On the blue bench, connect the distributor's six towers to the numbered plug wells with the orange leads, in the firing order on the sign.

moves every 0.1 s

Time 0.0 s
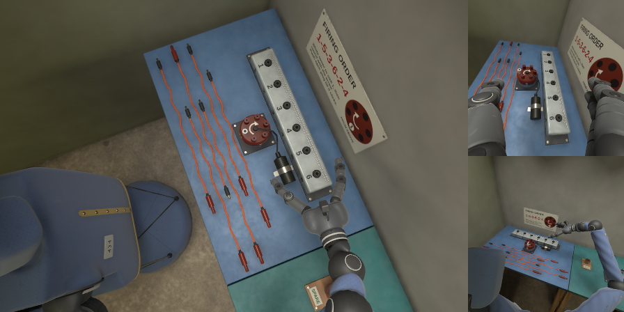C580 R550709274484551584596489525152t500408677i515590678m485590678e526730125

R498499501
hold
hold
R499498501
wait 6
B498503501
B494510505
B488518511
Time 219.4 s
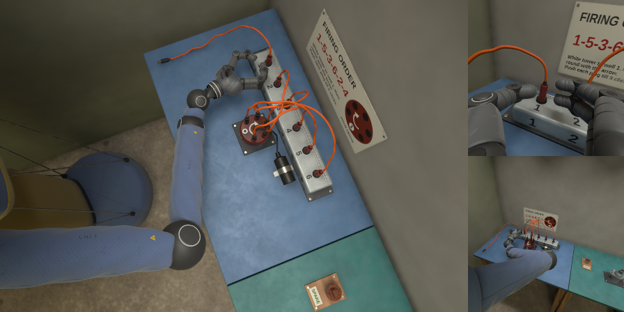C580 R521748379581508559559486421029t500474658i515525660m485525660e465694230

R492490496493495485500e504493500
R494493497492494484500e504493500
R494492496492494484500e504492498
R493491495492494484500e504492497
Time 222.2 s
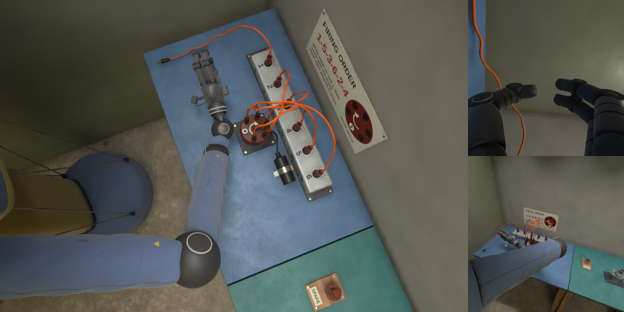C580 R472736381474480594477406474029t500474658i515525660m485525660e475672225

R478500505500490484500e503493508
R478501506499490484500e504489509
R479501505499490484500e505485511
R480501505499490484500e505485510
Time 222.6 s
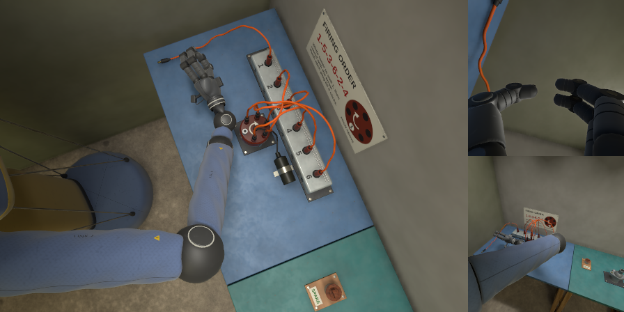C580 R463737383456489589459414469029t500474658i515525660m485525660e477666230

R481501505498489484500e505485507
R481502505497489484500e506480510
R482501505497489484500e506478513
R482502505497489484500e505479513
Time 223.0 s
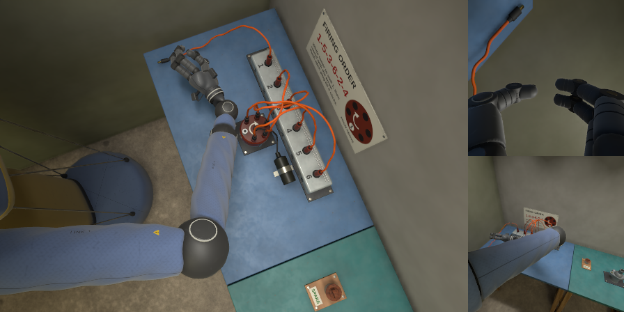C580 R455739385442503581445425464029t500474658i515525660m485525660e479658233

R483503505497489485500e505477516
R484503505497488485500e505474520
R484503505496488485500e504475519
R485502505496488485500e502478521
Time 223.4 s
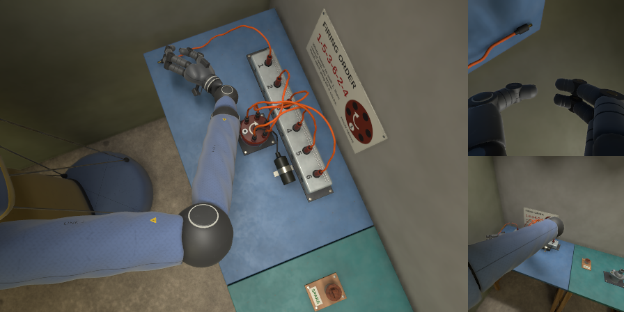C580 R448742387432520570436437456029t500474658i515525660m485525660e481647241

R486503504497488485500e501479523
R487503505497488485500e501474526
R486504504496487485500e500474528
R487503505496487485500e498477529
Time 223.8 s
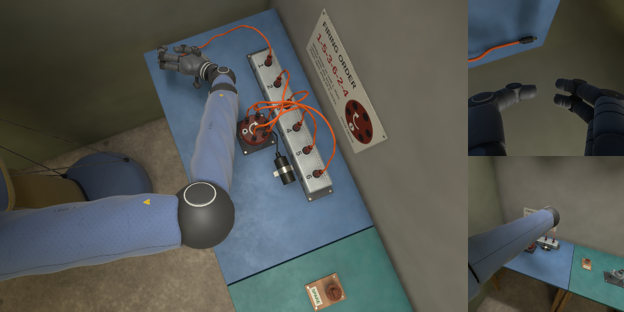C580 R442744388426539556433449446029t500474658i515525660m485525660e482637251

R489504504497488486500e497480530
R489504504497487486500e495480532
R489505503497487485500e495478535
R490503504498487485500e494478534
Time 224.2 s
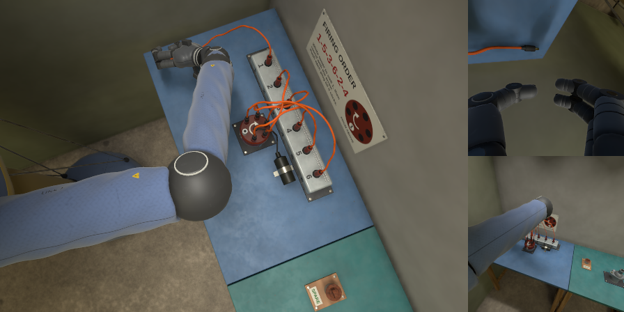C580 R438747389427556540435462435029t500474658i515525660m485525660e480627263

R489505503498487486500e493485531
R490503504498487486500e491483533
R492504503498489488500e490484531
R495501502498494493500e494491519
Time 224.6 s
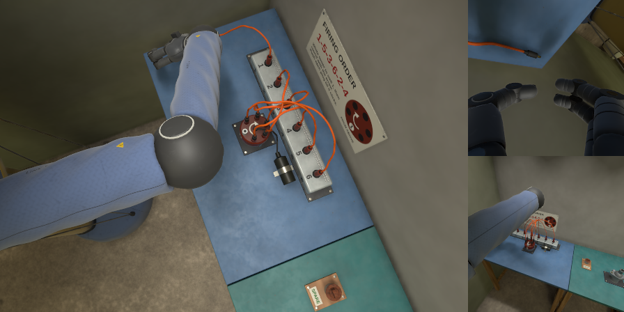C580 R434750390434570526441472424029t500474658i515525660m485525660e477619276

hold
hold
hold
R495502502500494494500e495500513
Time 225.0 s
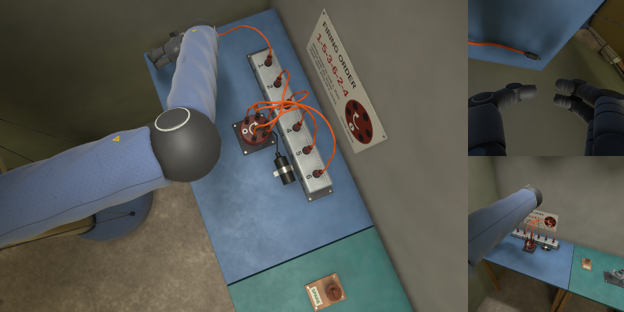C580 R434750390435572524442473423029t500474658i515525660m485525660e476618277

R491504504499488489500e491492527
R489504505499487487500e487490531
R490504504499486486500e486487532
R491506501499486486500e484485533
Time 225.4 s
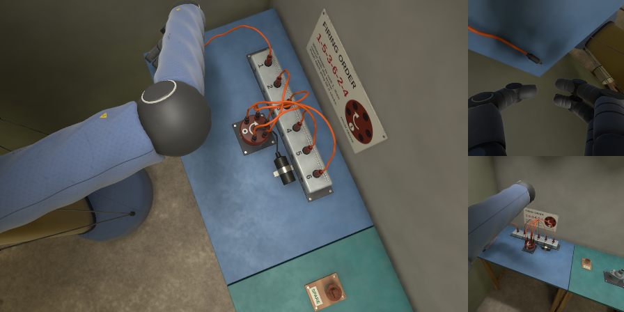C580 R431752391445583512454482413029t500474658i515525660m485525660e471613288

R492505502500487487500e485489529
R493504502500487487500e486494526
R492505501500486487500e487498524
R492505502500486487500e485494526
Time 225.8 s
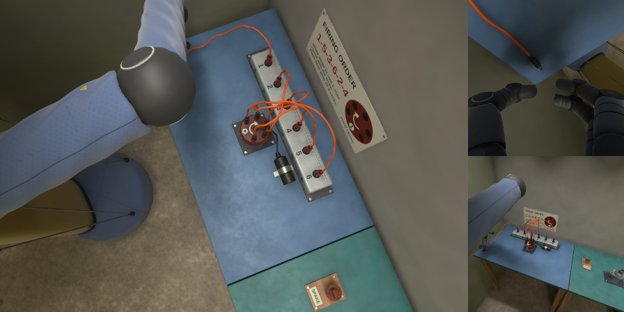C580 R429755391461592503470490405029t500474658i515525660m485525660e466609298

R492505502500486487500e485494525
R493505502501486486500e485498524
R493505502501486487500e484496524
R493505501501486488500e484495523
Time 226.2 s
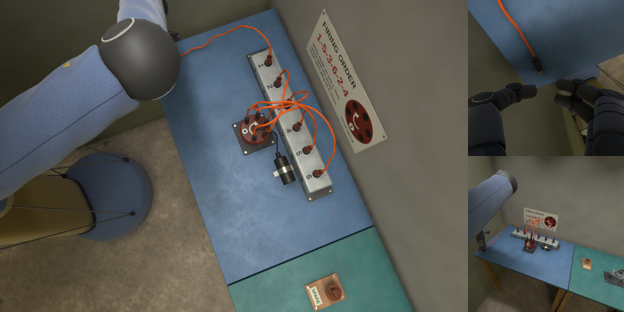C580 R427758392479598497489495401029t500474658i515525660m485525660e460606308

R494505501501486487500e488503518
R494505501502486487500e489503516
R494506500502485488500e487498517
R494505500502485488500e491505513
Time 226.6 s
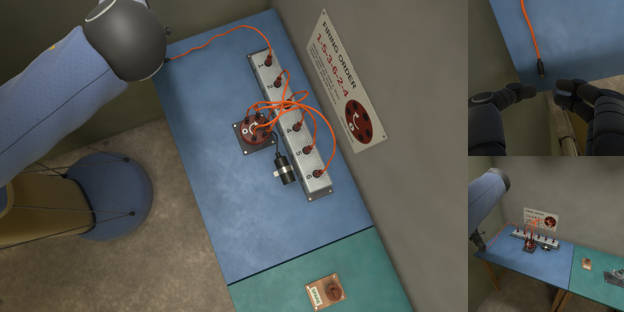C580 R426761392498600497511498401029t500474658i515525660m485525660e454605315

R494505501502486489500e493510511
R494508501502488490500e495513509
R494510500502490492500e499518504
R496506500502494495500e500515502
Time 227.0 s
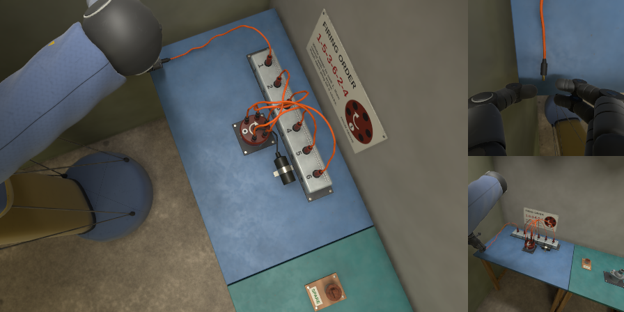C580 R424765393513599502530498405029t500474658i515525660m485525660e453610318

R498502500
hold
R498499500
R499499501500499500500
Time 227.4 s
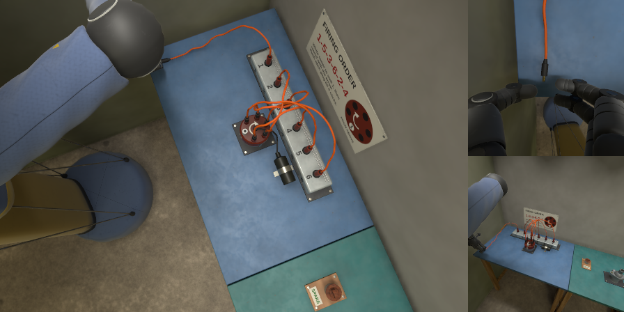C580 R424766393514599503531498405029t500474658i515525660m485525660e453611318

R505503503499498503500e508514491
R511508505498497506500e515527483
R515510506498496507500e513525487
R515510506499495507500
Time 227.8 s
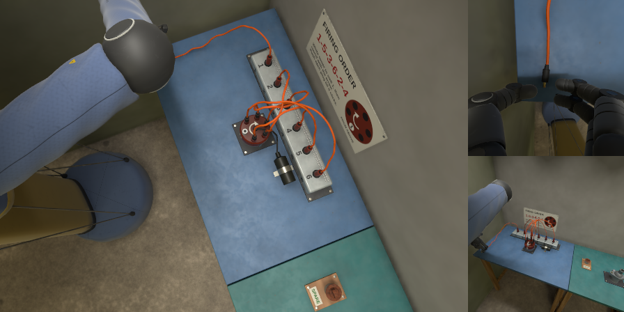C580 R428769394507600501536498407029t500474658i515525660m485525660e457619314

R514510506499495507500
R512510506499496506500
R507510504499498503500
R501511501
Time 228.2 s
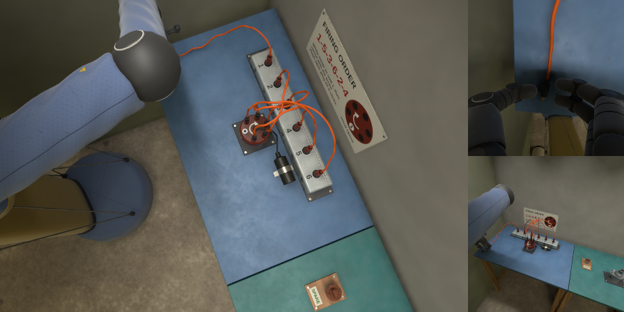C580 R433774397498600499541500409029t500474658i515525660m485525660e458624313

R498510501500500500500
R499509500
R499506500
R499504500
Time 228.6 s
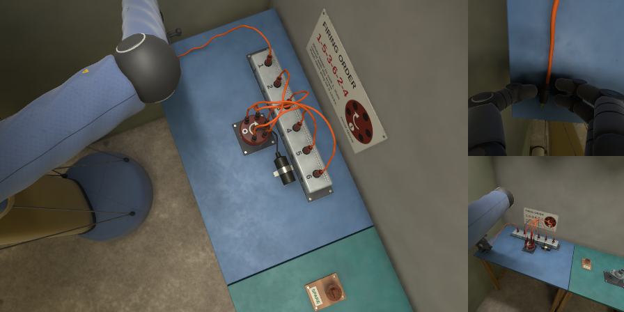C580 R433778396498600499541500409029t500474658i515525660m485525660e457627313

hold
hold
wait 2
R498502501t500506500i500496500m500495500
R498503501
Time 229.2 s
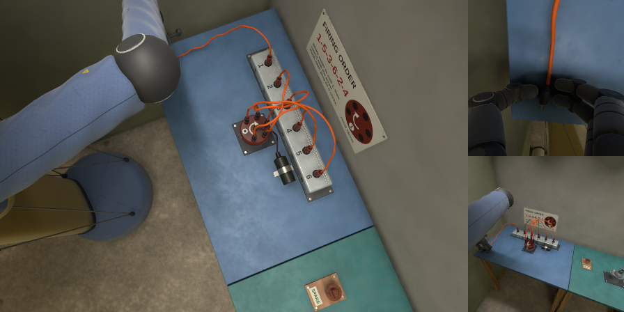C580 R433779397498600499541500409024t500477658i515523659m485523660e457627313

R498503500i500496501
Rt500503501i500496501m500496501
Rm500496501
Rt500502501i500496501m500496501
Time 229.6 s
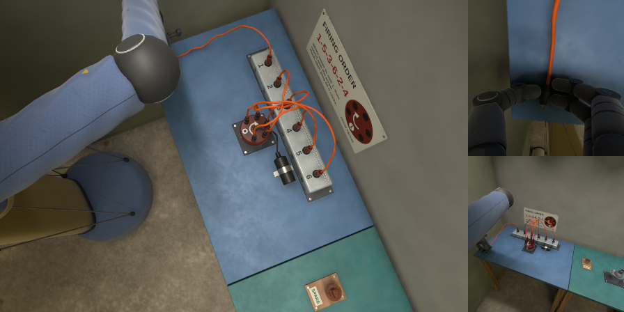C580 R433779397498600499541500409015t500480658i515518659m485518660e457627314

Rt500503500i500496501m500495500
Rt500503500i500496501m500495500
Rt500503500i500496500m500495500
Rt500498500i500496500m500501500
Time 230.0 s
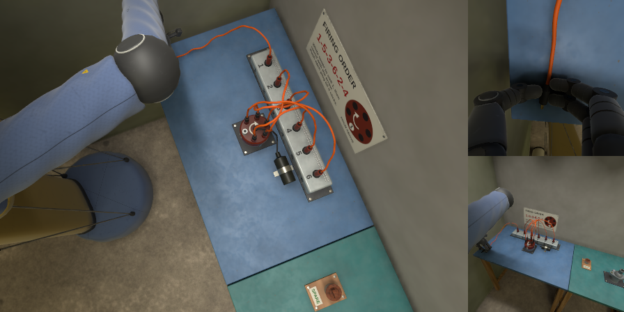C580 R433779397498600499541500409010t500482658i515515659m485514660e457627313

Ri500496500
Ri500499500
Rt500508497i500496498m500494498
Rt500516492i500490495m500487494
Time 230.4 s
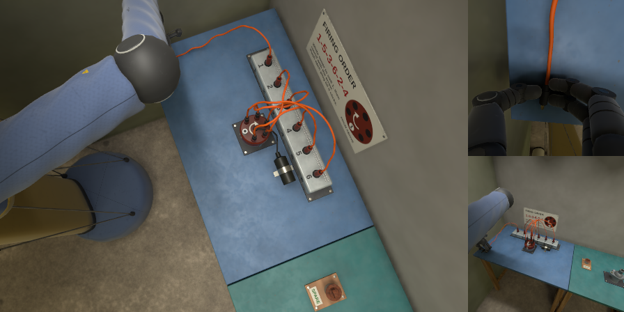C580 R433779397499600499541500409009t500483657i515513658m485514659e457627314

Rt500521488i500485492m500482491
hold
Ri500485492
R498501501
R498495500i500484492
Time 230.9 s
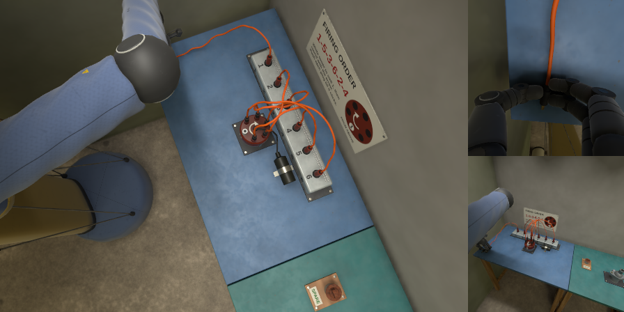C580 R433779397498600499541500409006t500485657i515513658m485514659e457628314

R498487499
R500477498502499500500
R502470495505497500500
R504464490509496500500
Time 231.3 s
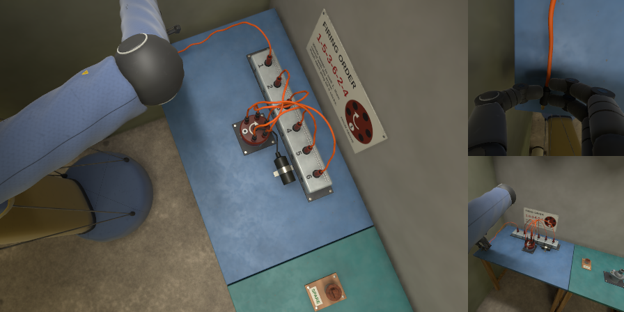C580 R434771396498600502543503410006t500484657i515513659m485513659e461621309

R507460486512495500500
R511457482513495500500e527471446
R514455478513496499500e524471444
R515457474510498497500e520472445
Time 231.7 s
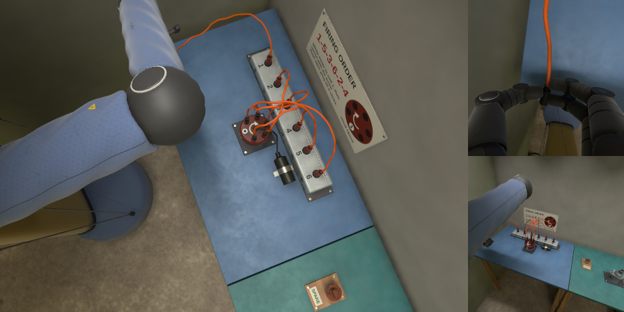C580 R439752388499598521549519415006t500484657i515513659m485513659e472607286

R517460471508499496500e516475447
R519465468506500495500e512474450
R521470465504502493500
R523474463502503491500
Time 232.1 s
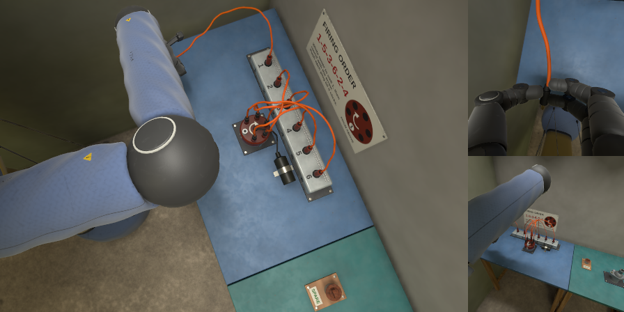C580 R448737374508595531551523417006t500484657i515513659m485513659e477595265

R524478462501503489500
R524484460501503487500
R525488458501504486500e504496467
R525491460500504484500e506507469
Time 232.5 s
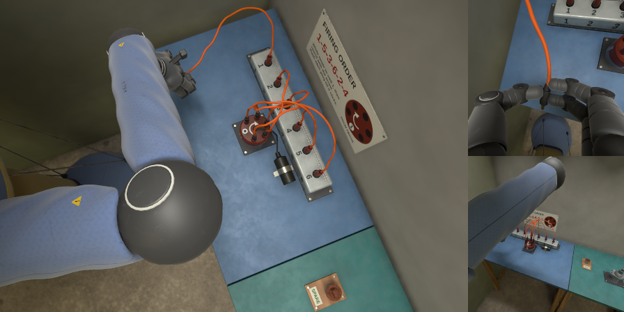C580 R460729356526591533550516415006t500484657i515513659m485513659e478588249

R526494460500504482500e505510476
R524498464501504482500e506520479
R523500467501504481500e507525482
R522502469501503481500e507532483
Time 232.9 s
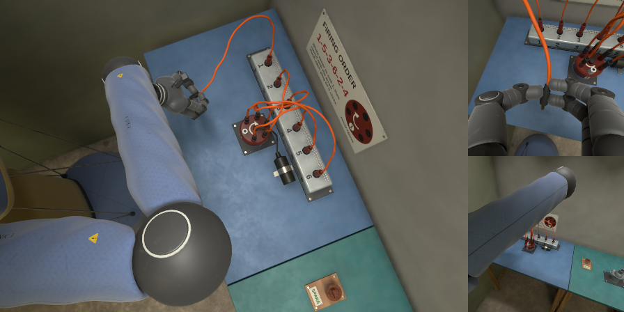C580 R472727339551580532549504413006t500484657i515513659m485513659e481595238

R522502472502503481500e506533485
R521504473503503481500e507542485
R520504476503503481500e504540489
R520506479504503481500e502535498
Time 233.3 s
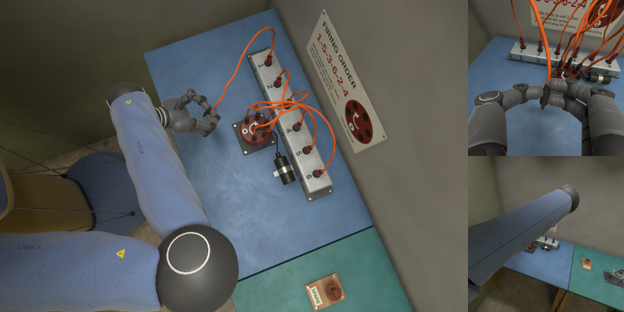C580 R483728327571562533545495411006t500484657i515513659m485513659e483610231

R520506482505502481500e502540492
R520507485505502481500e501547484
R521508486506502481500e500540492
R520508488507502481500e499524507
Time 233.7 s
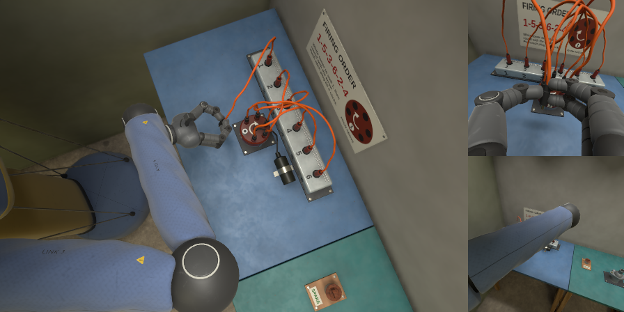C580 R493730319586538535541491409006t500484657i515513659m485513659e484627226

R519510494507501481500e499521517
R519510497507502482500e499520520
R518511500507501483500e498524521
R519513502506501486500e498521525
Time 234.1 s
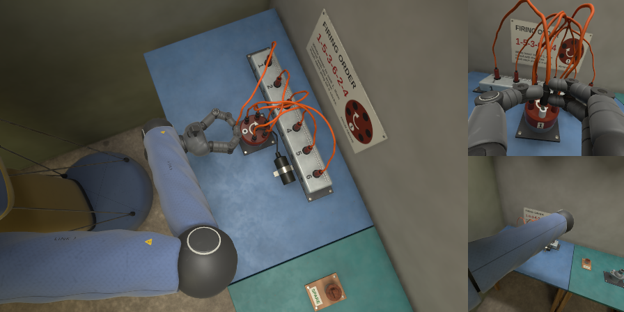C580 R503734317593510536537490408006t500484657i515513659m485513659e483637231

R518515504505500490500e498516528
R514512504503500494500e498510523
R508509503e499505517
R503504502e499500511
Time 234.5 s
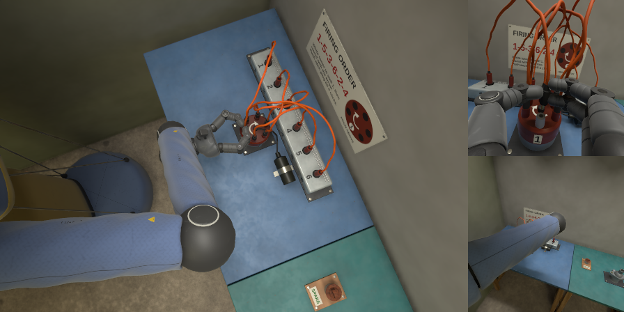C580 R510740318593499536536491407006t500484657i515513659m485513659e482643239

Re499498506
hold
hold
hold
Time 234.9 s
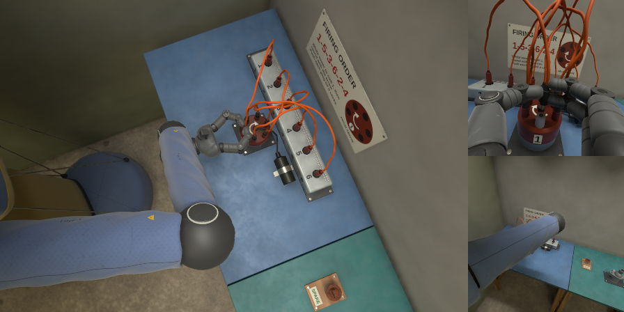C580 R510741318593500536536491407006t500484657i515513659m485513659e482643240

hold
hold
R496502500498500500500
R494505500497500499500t500519488m500482490
R495505500498500499500
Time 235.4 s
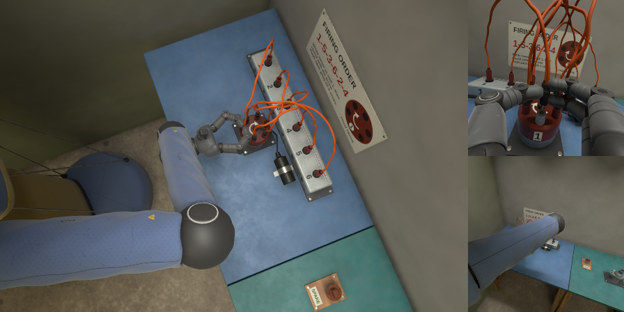C580 R509742318593500536536488407006t500484657i515513659m485513659e482644240

R498504500
R501504501
R502505502
R500505502
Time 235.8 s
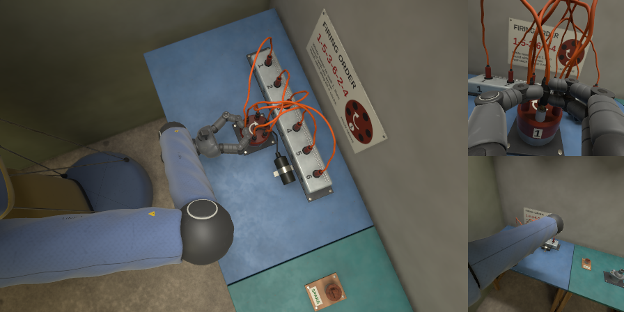C580 R510745319593500536536488407006t500484657i515513659m485513659e482645242

R497505500
hold
hold
hold
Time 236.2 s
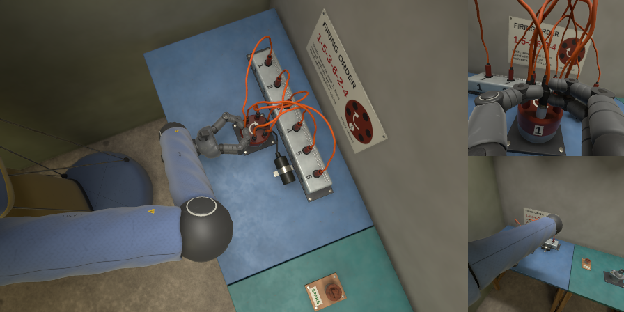C580 R510746319593500536536488407006t500484657i515513659m485513660e481646243

hold
hold
R498504500
R498509500
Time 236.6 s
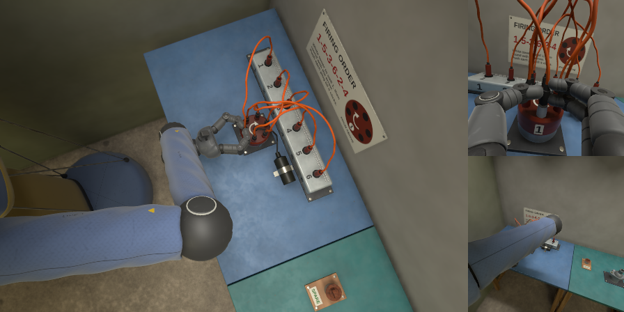C580 R510747319593500536536488407006t500484657i515513659m485513660e481647243

R497511500
R497512500
R497511499499501501500
R497510499
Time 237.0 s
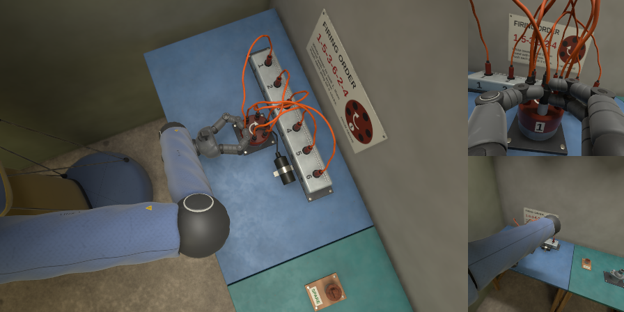C580 R510748319593500536535488407006t500485657i515513659m485514660e481648245

R498505499
R497500499
R497500499
R497500499
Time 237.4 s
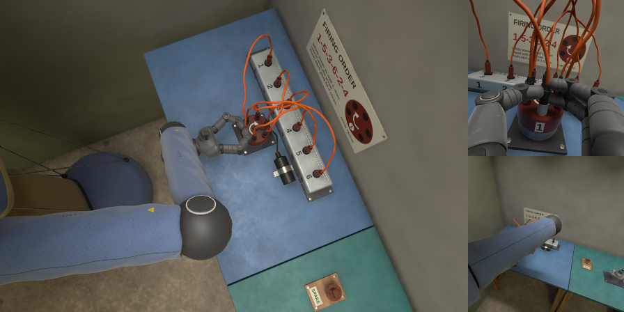C580 R510748319593501535535487407006t500485657i515513659m485514660e481647244

hold
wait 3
Rt500519488i500483491
Rt500512492i500490494m500488493
Rt500498499i500503499m500502498
